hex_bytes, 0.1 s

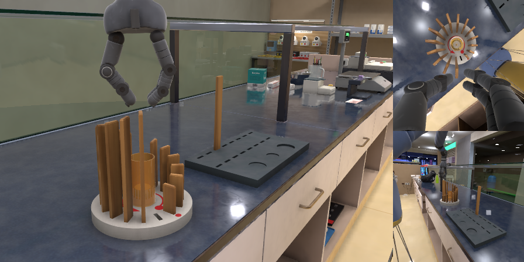R -103 127 675, 5 100 0, 99 -5 15, 21, tips 0 -22 176, 15 21 178, -15 21 178. Base. Camera 423, 0 28 96, 100 -2 0

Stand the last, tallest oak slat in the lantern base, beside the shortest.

8E18757D17FB7EF857DCF800800800800800800800800800800800800
